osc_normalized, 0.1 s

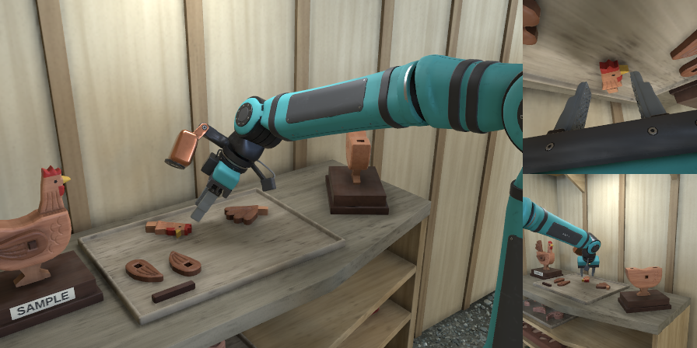R 572 370 64, 17 55 -82, -95 30 0, 50. Camera -454 515 565, 89 -24 -38, -26 -96 -1

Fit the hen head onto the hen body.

[0.014, 0.030, -0.051, 0.000, 0.000, 0.000, 0.09]
